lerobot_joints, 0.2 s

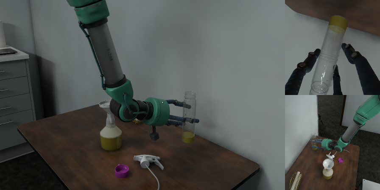R joints 9 33 44 86 2 -54 -62, 924 -146 881, 93 -17 -32, -19 52 -83, 69. Torso joints 148. Camera 173 -747 1308, 61 72 -34, 77 -64 1
{"j1.pos": 8.8, "j2.pos": 33.0, "j3.pos": 43.5, "j4.pos": 85.8, "j5.pos": 1.8, "j6.pos": -53.7, "j7.pos": -61.8, "grip.pos": 54, "t1.pos": 148.4}

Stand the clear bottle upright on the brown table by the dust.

{"j1.pos": 9.0, "j2.pos": 35.9, "j3.pos": 43.3, "j4.pos": 83.2, "j5.pos": 1.3, "j6.pos": -53.5, "j7.pos": -60.4, "grip.pos": 50, "t1.pos": 148.4}
